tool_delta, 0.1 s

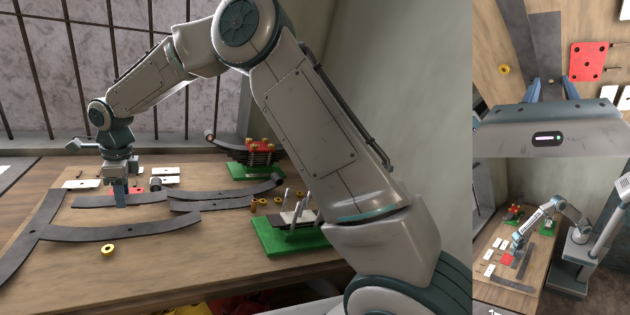R -257 381 482, 0 100 0, -27 0 96, 45. Base. Camera 462, 5 44 90, 99 -11 0

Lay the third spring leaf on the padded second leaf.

R449485477500500500488 B500500500
